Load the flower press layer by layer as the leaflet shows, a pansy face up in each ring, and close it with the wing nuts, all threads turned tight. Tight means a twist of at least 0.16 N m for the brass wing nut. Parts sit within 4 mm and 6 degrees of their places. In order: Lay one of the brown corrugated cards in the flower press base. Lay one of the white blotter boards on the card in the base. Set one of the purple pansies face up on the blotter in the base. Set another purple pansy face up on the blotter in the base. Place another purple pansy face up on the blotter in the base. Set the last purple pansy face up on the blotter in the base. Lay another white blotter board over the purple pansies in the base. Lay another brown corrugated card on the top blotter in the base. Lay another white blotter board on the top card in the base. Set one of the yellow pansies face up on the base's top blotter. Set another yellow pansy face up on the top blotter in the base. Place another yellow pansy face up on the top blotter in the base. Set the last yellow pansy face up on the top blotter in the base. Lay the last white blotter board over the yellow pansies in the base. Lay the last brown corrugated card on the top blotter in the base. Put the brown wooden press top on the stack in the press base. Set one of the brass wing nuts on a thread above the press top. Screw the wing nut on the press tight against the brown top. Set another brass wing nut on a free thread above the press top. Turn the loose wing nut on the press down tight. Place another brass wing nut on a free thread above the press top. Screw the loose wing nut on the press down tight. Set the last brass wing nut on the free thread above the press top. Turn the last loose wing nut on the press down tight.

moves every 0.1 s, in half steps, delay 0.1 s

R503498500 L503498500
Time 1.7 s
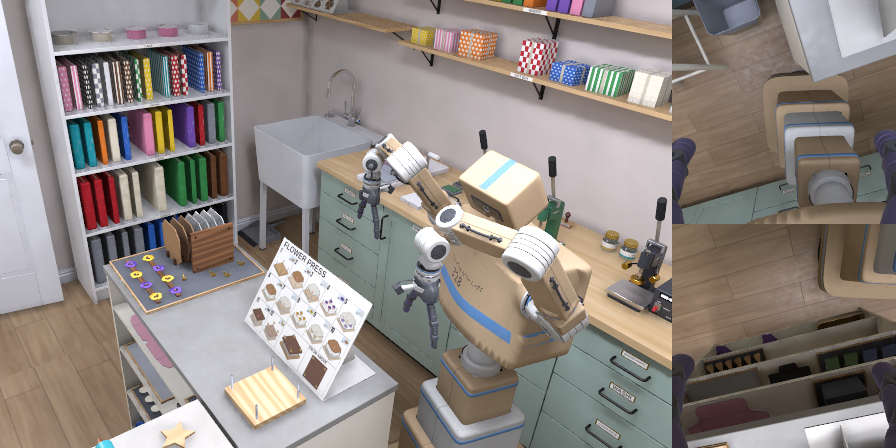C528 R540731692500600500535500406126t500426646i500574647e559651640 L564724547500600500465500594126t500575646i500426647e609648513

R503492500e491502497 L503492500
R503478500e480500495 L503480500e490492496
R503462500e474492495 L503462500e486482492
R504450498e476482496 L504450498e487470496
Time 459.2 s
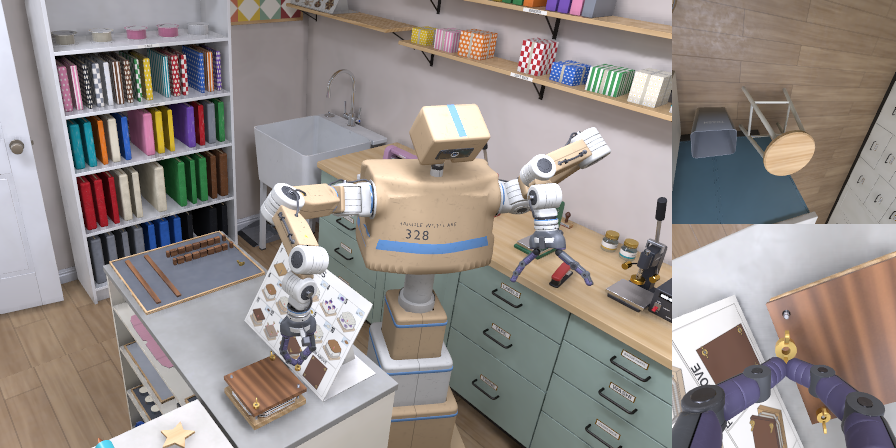C528 R487757546500600500404500473000t500494646i500508646e474667595 L651705570513591460572463441126t500601627i500400630e682631633

R504528490496486502500e508524486
R504528490496484502500e508526486
R503524494496486502500e505524489
R503516497496490502500e504514493
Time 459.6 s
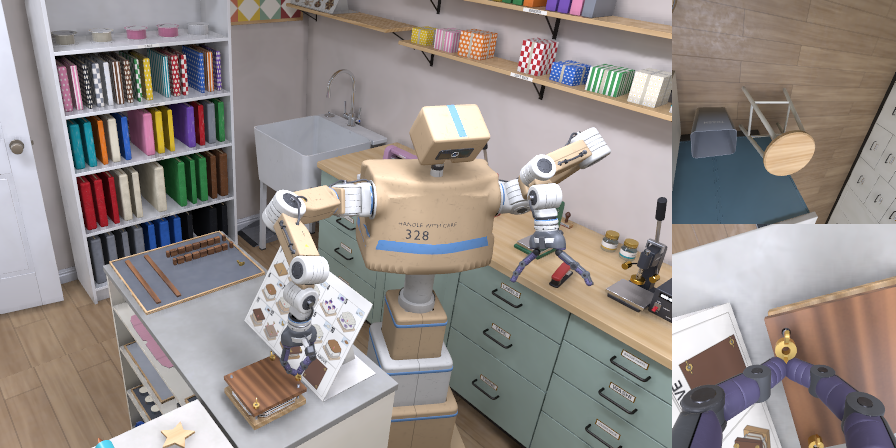C528 R487764543499600497407498463000t500494646i500508646e474672593 L651705569513591460572463441126t500601627i500400630e682631633

R501508501499494501500
R501502501499496501500
hold
hold
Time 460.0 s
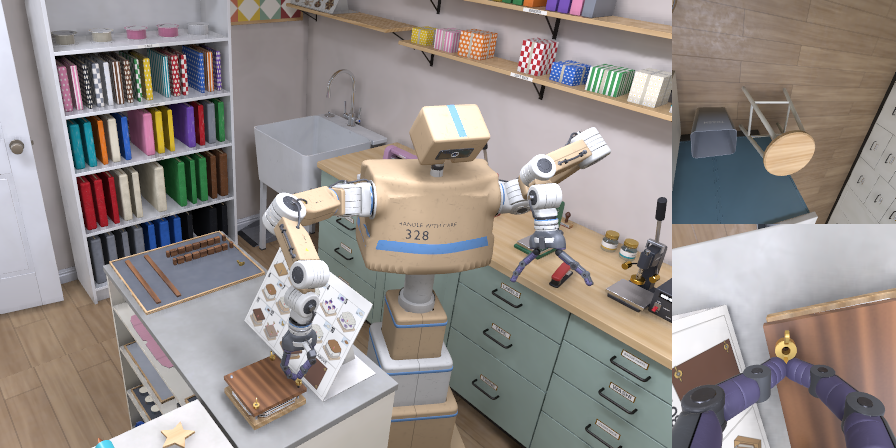C528 R487765543498600496408497460000t500494646i500508646e474672593 L651705570513591460572463441126t500601627i500400630e682631633

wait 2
R503498503
R503500503
R500500503
R500500503
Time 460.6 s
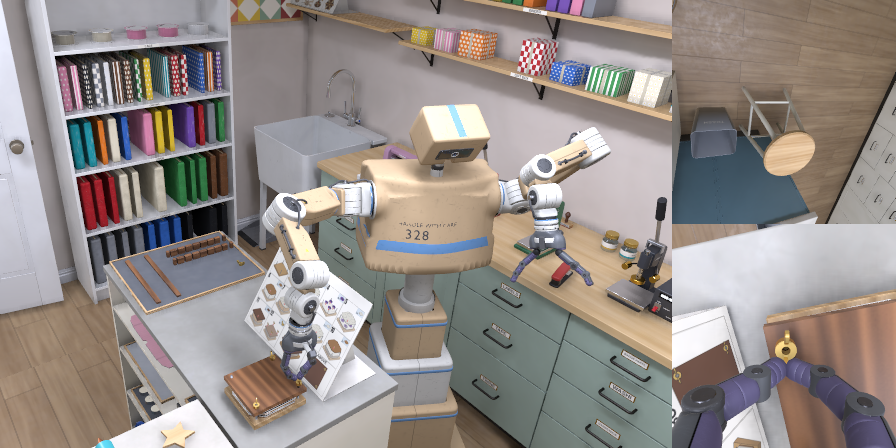C528 R487766543498600496408497460000t500494646i500508646e474672593 L651705570513591460572463441126t500601627i500400630e682631633

R502502504
R503502503
hold
R501500501
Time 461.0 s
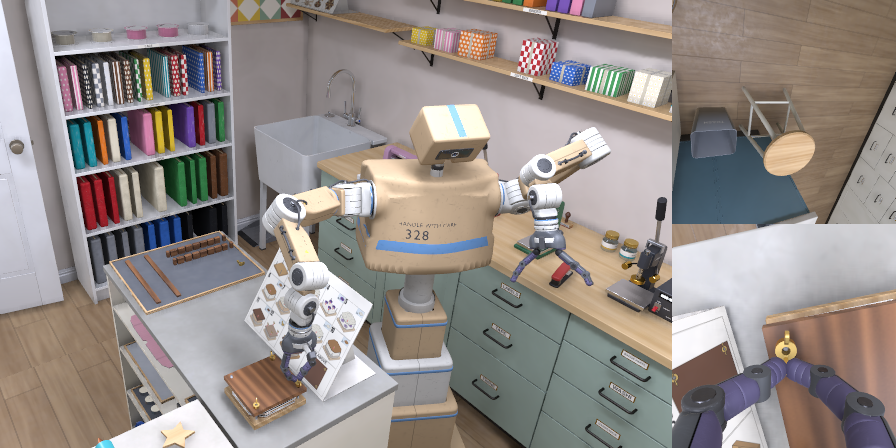C528 R487767543498600496408497460000t500494646i500508646e474673593 L651705570513591460572463441126t500601627i500400630e682631633

R500502503
hold
hold
R507500504500546500500
R513500504500594500500
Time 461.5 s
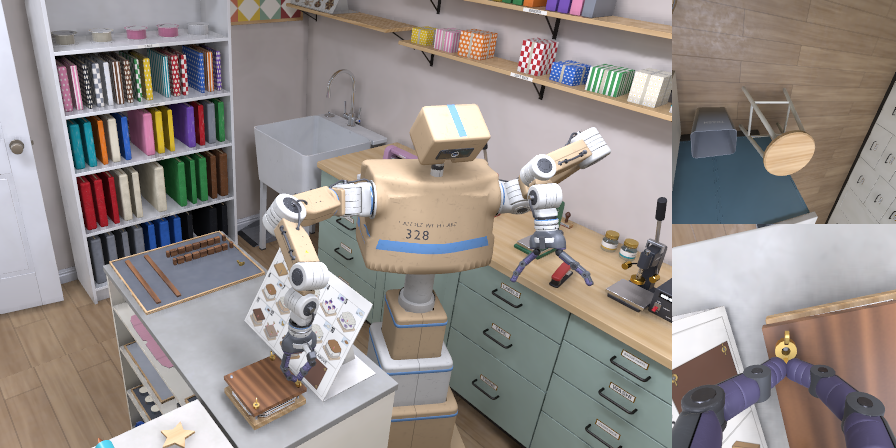C528 R487767543498600496408497460000t500494646i500508646e474673593 L651705570513591460572464441126t500601627i500400630e682631633

R516500501500612500500
R516500498500616500500
R514500497500618500500
R513500493500614500500
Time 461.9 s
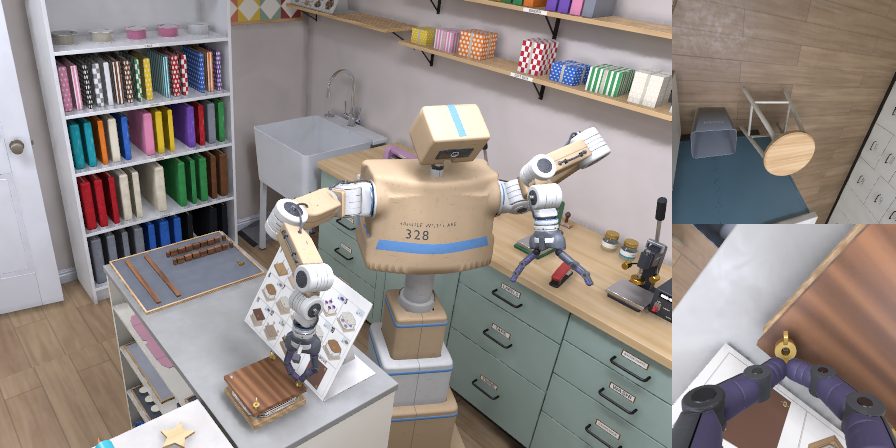C528 R490767543496600499405497532000t500495646i500508646e476676591 L651705570513591460572463441126t500601627i500400630e682631633

R511500491500616500500
R508500491499614501500e527506484
R504500490499616501500e529502484
R503500489500616500500e529506484
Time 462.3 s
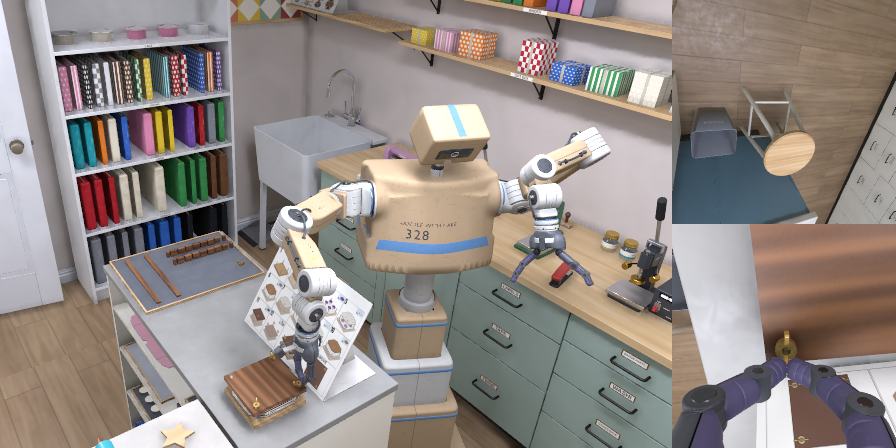C528 R491767541496600502460497592000t500495646i500508646e480679588 L651705570513591460572463441126t500601627i500400630e682631633

R500500489500616500500e525512485
R497500489500616500500e522508488
R494500492499616501500e515506493
R493500493499616501500e511512494
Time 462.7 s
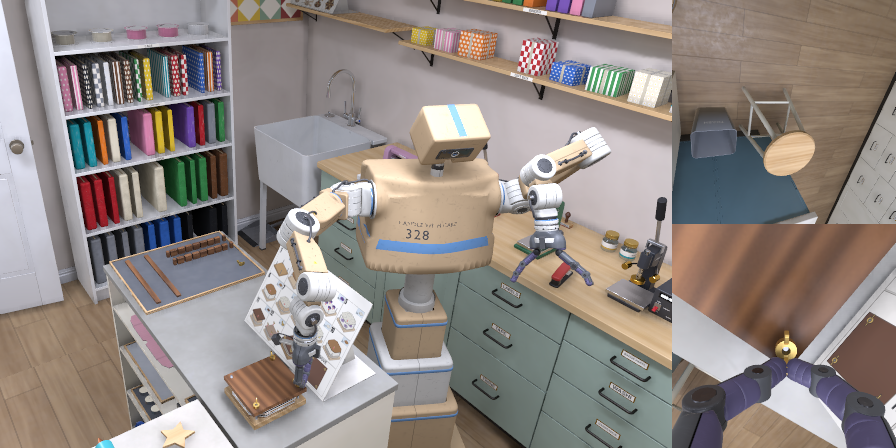C528 R491767538499600505542496591000t500495646i500508646e484680586 L651705570513591460572464441126t500601627i500400630e682631633

R491500495500616500500e506510494
R489500497500614500500e501506499
R489500500500614500500e494506503
R489500503500618500500e485508505
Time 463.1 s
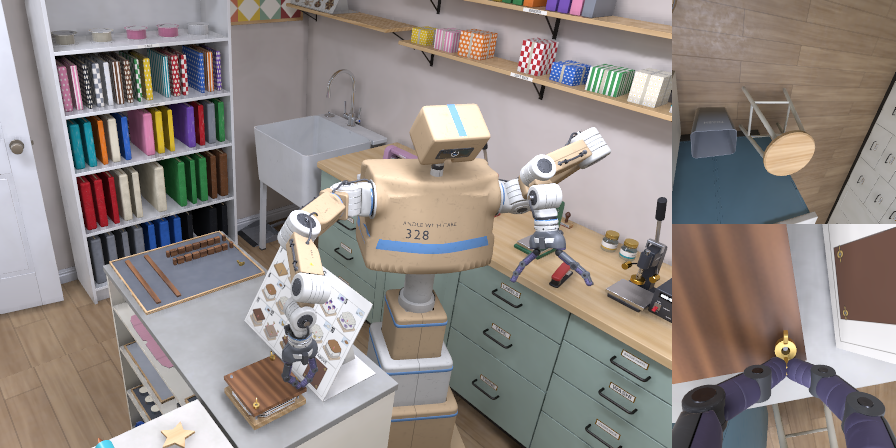C528 R489767537502600504595497531000t500495646i500508646e484681585 L651705570513591460572464441126t500601627i500400630e682631633

R489500506500618500500e483504509
R489500509499616501500e479500513
R490500510499616501500e475498515
R492500514500618500500e475502515
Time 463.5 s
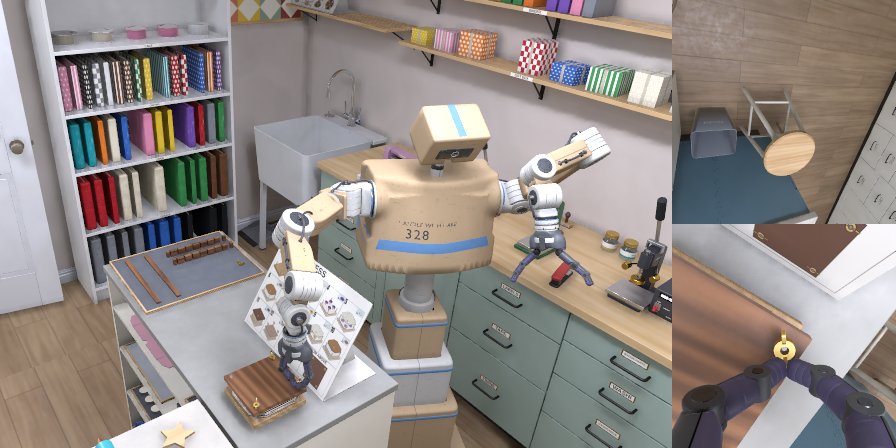C528 R487767537504600501587497450000t500495646i500508646e480681588 L651705570513591460572464441126t500601627i500400630e682631633

R495498514500614500500e476504513
R496500516500616500500e480506512
R500500517500614500500e485500510
R503500517500616500500e490500507
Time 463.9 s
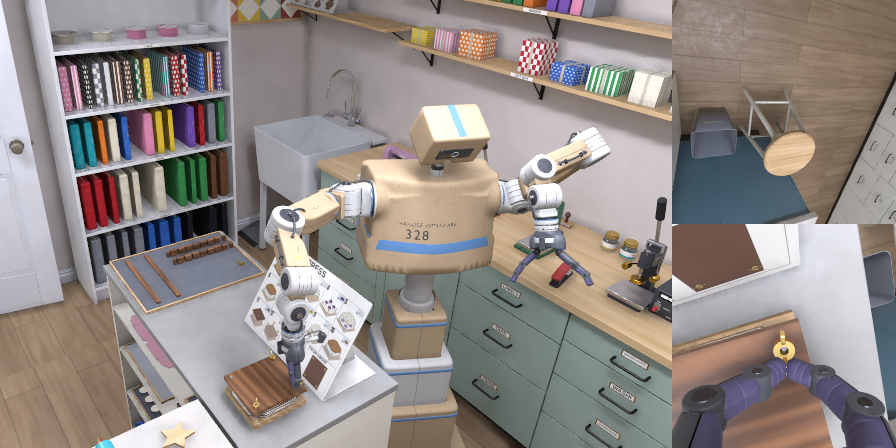C528 R485767539503600497521497402000t500495646i500508646e474681592 L651705570513591460572464441126t500601627i500400630e682631633

R506498517499614499500
R509498514499606499500
R507500510500568500500
hold
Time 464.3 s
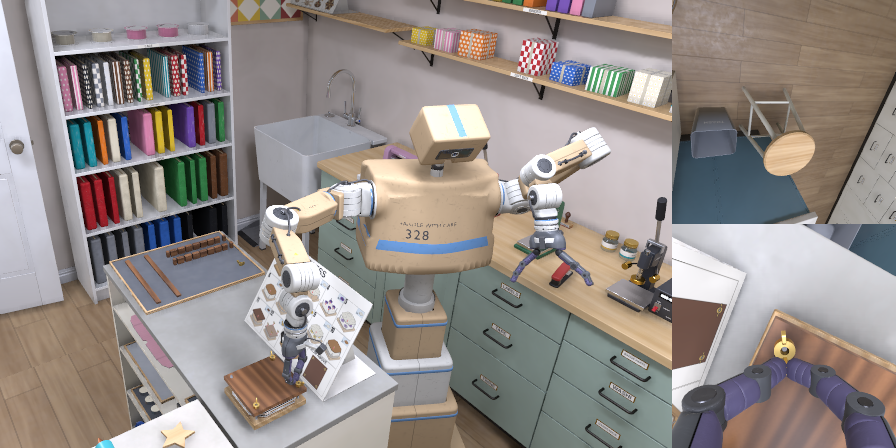C528 R486767542500600495443496418000t500495646i500508646e471682594 L651705570513591460572464441126t500601627i500400630e682631633

hold
hold
R502496504500500500500
hold
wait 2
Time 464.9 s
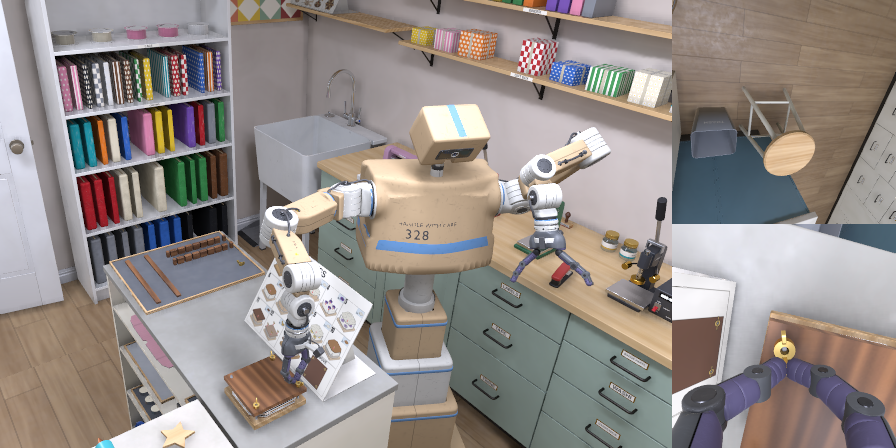C528 R486767542499600495434496425000t500495646i500508646e471682594 L651705569513591460572463441126t500601627i500400630e682631633

Rt500514493i500479489
R503498503t500506497i500491496
Rt500499500i500501500
Rt500497500i500502500
Rt500495500i500504500
Rt500484500i500514500
R503498503t500478500i500521500
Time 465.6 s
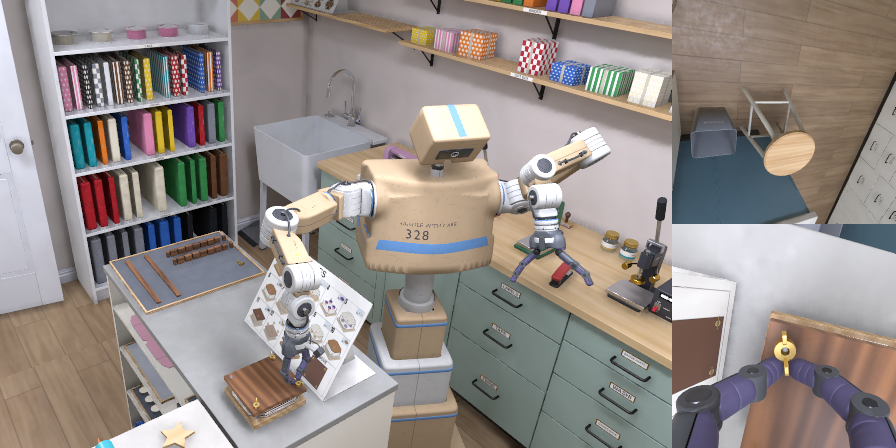C528 R486767542499600496434496425009t500488646i500514647e471682594 L651705569513591460572463441126t500601627i500400630e682631633

Rt500483500i500515500
Rt500492500
Ri500501500
hold
R503496500e508492494
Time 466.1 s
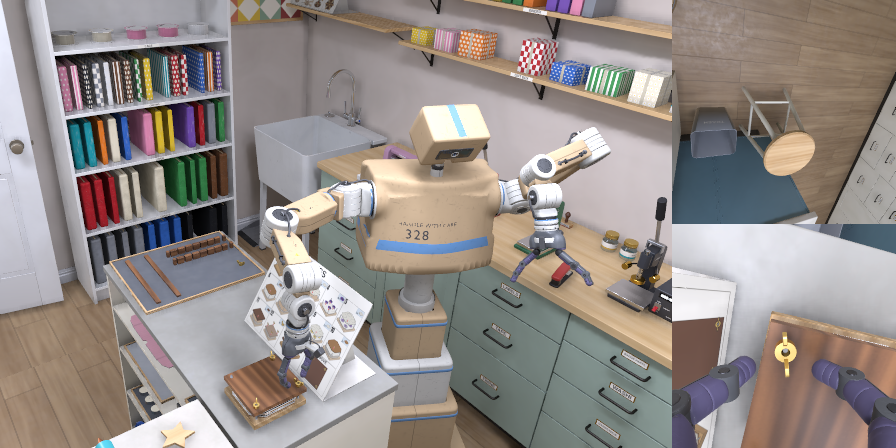C528 R486767542499600496434496425040t500471646i500528647e471682594 L651705570513591460572463441126t500601627i500400630e682631633

R506496497501498499500e515488490
R507496496504476498500
R510496496508450500500
R510496496507434501500
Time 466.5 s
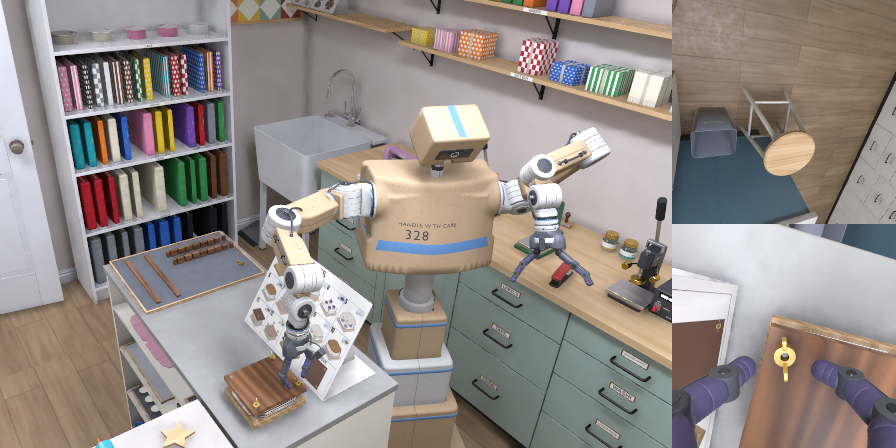C528 R487767541501600497439498421040t500471646i500528647e473681592 L651705570513591460572464441126t500601627i500400630e682631633

R510496496501432501500
R506496497499432501500
R503496503500432500500 L502498504
R502498504500430500500
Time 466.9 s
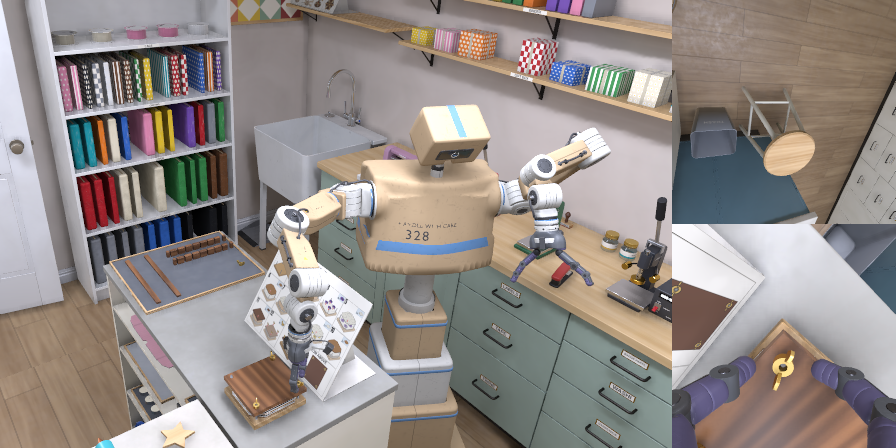C528 R488767539500600500483500401040t500471646i500528647e477680590 L651705569513591460572463441126t500601627i500400630e682631633

R503496503500428500500
R501496501500414500500
R503498503500394500500
R502498504500384500500
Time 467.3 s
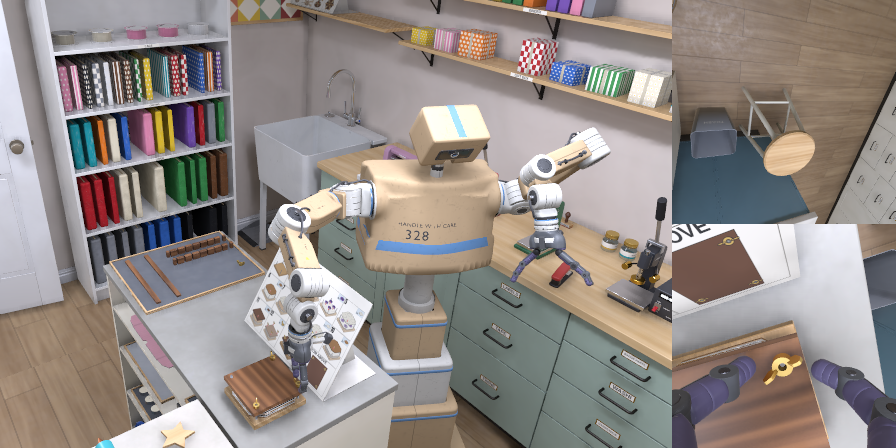C528 R488767539500600501548500412040t500471646i500528647e479678589 L651705569513591460572463441126t500601627i500400630e682631633

R502498504500382500500
R502498504500378500500e507498496
R503498503499380499500
R500498503500380500500e503506497
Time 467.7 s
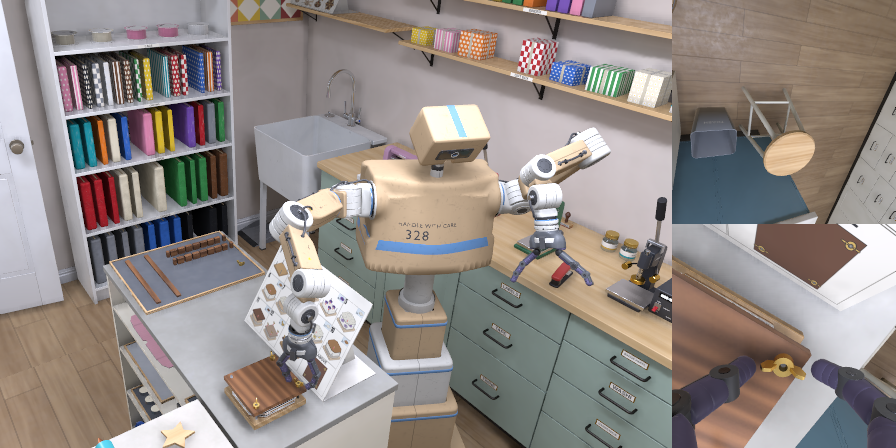C528 R488768539500600501595500470040t500471646i500528647e479676589 L651705570513591460572463441126t500601627i500400630e682631633

R500498503499378501500
R502498504499380501500e501504499
R503496503500378500500
R502496504500378500500e503506497
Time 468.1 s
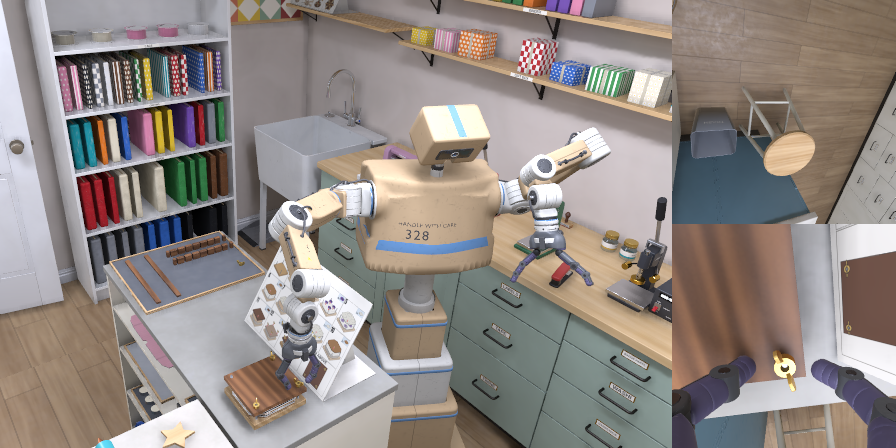C528 R488768539500600500578500563040t500471646i500528647e479676589 L651705570513591460572463441126t500601627i500400630e682631633

R503496503500378500500
R502498504500378500500e503506497
R502496504500378500500
R500496503500378500500e501502499
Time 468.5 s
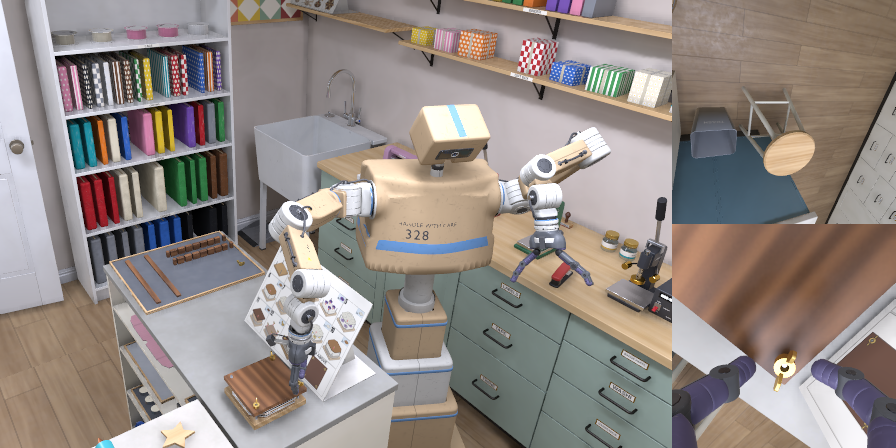C528 R488768539500600500499500600040t500471646i500528647e479676589 L651705569513591460572463441126t500601627i500400630e682631633

R501496501500380500500e504508496
R502496504500380500500
R502496504500378500500e506498497
R503496503499380499500e501504499
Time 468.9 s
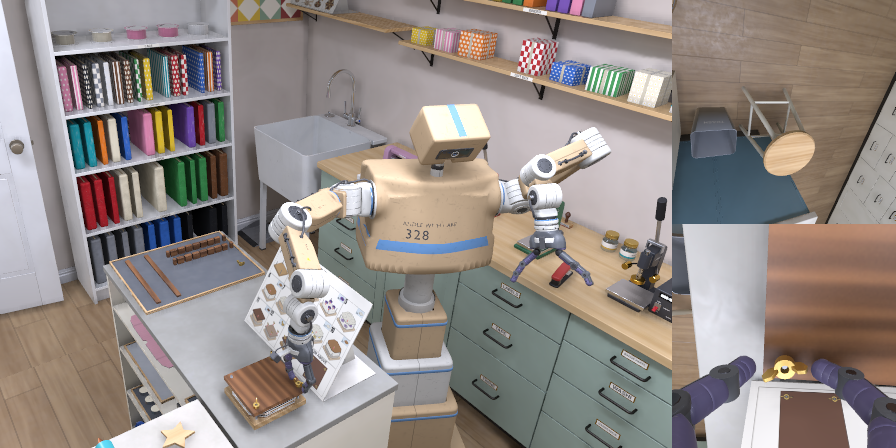C528 R488768540500600500430500571040t500471646i500528647e479677589 L651705569513591460572463441126t500601627i500400630e682631633

R503498503499380499500
R500498503500380500500
R500496503499382501500
R503494503500420500500
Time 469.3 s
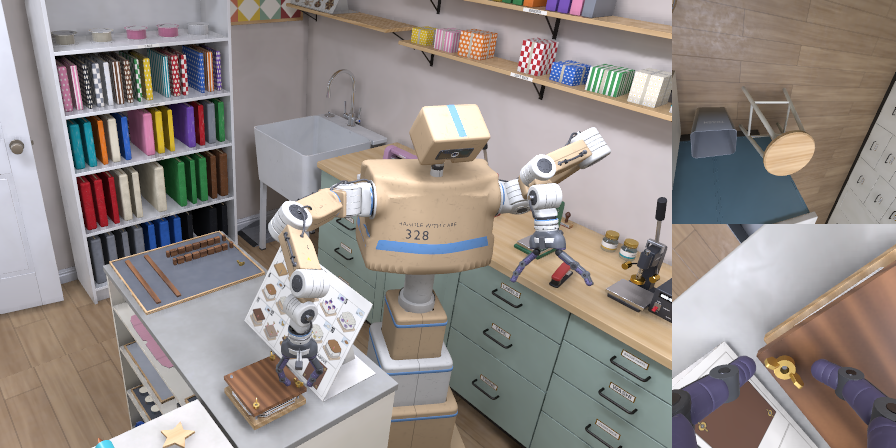C528 R488768539500600500401500490040t500471646i500528647e479676589 L651705570513591460572463441126t500601627i500400630e682631633

R502496504500466500500
hold
hold
Rt500504500i500496500
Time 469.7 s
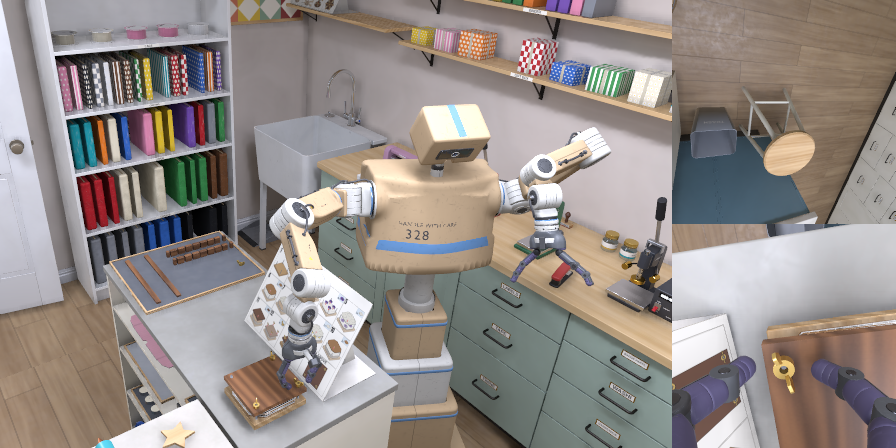C528 R488768539500600500411500455040t500471646i500528647e479674589 L651705570513591460572463441126t500601627i500400630e682631633

Rt500505500i500495500
Rt500505500i500495500
Rt500505500i500495500
Rt500505500i500495500
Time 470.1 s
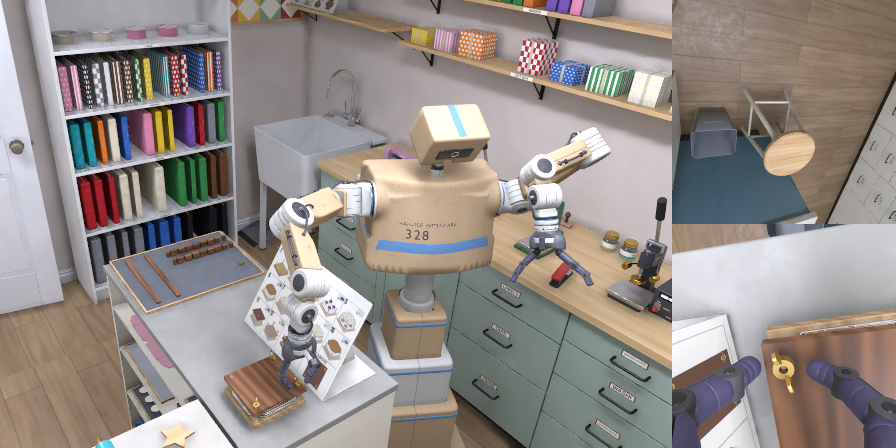C528 R488768539500600500411500455031t500476646i500524647e479674589 L651705570513591460572463441126t500601627i500400630e682631633

Rt500505500i500495500
Rt500505500i500495500
Rt500505500i500495500
Rt500505500i500495500
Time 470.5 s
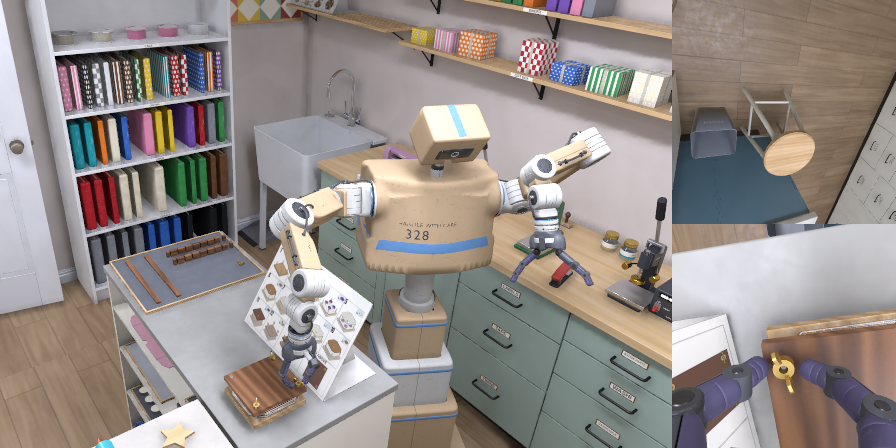C528 R488768540500600500411500455019t500482646i500518647e479674589 L651705570513591460572463441126t500601627i500400630e682631633

Rt500505500i500495500
Rt500501500i500495500
Rt500502499i500497499
Rt500509497i500488495
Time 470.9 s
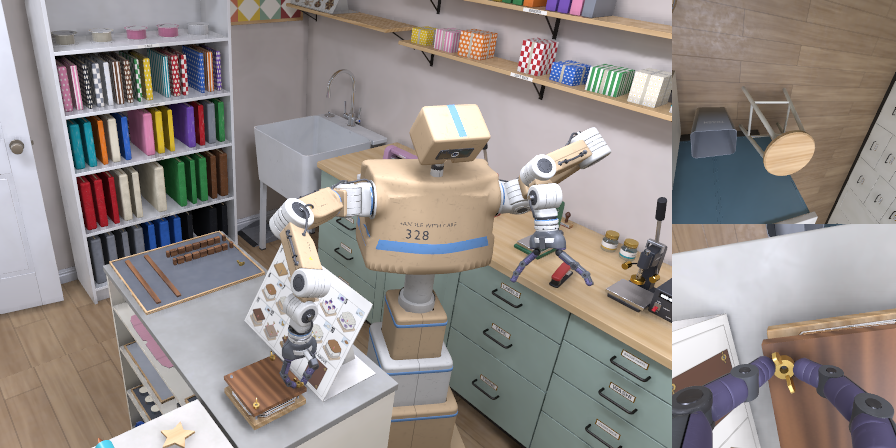C528 R488768540500600500411500455012t500485646i500514647e479674589 L651705570513591460572463441126t500601627i500400630e682631633

Rt500515493i500479490
Rt500518491i500475487
R502498504
Rt500517492
hold
R500498503
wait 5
R502498504500504500500
R502498504500540500500
